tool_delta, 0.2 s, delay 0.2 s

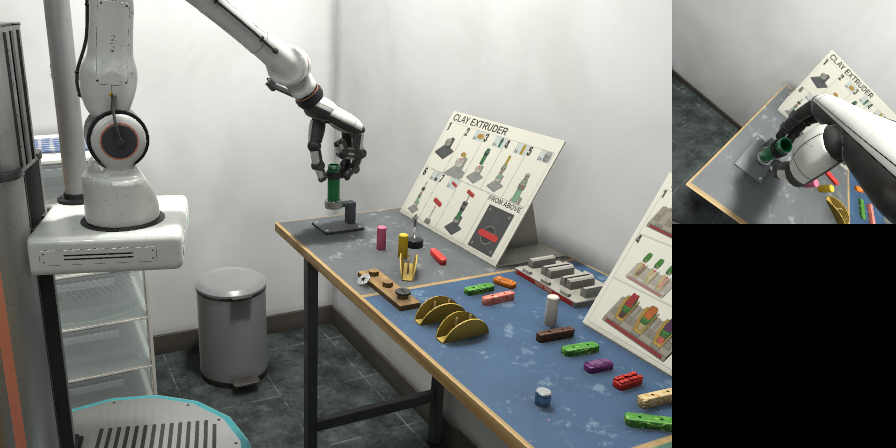R 0 405 1613, 0 100 -1, 85 1 53, 41, tips 21 35 176, 33 97 178, 9 97 178, -14 57 94, -30 56 85. Base. Camera 549, 0 32 95, 100 -1 0

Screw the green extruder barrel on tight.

R501502499500500468499t500500500i500500500m500500500r500500500l500500500 B500500500
